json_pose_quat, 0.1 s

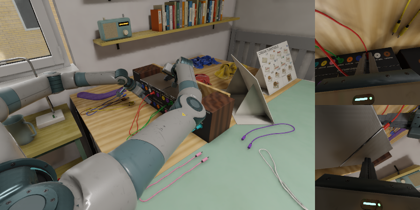R 919 86 179, 48 68 -56, -41 73 54, 0. L 820 169 45, 54 -21 -82, 36 93 0, 10. Base. Camera 89 -425 595, 69 49 -53, 55 -83 -7
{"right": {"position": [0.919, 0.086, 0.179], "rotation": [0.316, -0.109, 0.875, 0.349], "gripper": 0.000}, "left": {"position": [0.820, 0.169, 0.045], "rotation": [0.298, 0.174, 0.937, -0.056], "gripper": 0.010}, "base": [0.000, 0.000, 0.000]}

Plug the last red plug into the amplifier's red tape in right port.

{"right": {"position": [0.918, 0.086, 0.158], "rotation": [0.301, -0.109, 0.884, 0.340], "gripper": 0.007}, "left": {"position": [0.821, 0.169, 0.044], "rotation": [0.297, 0.174, 0.937, -0.056], "gripper": 0.000}}
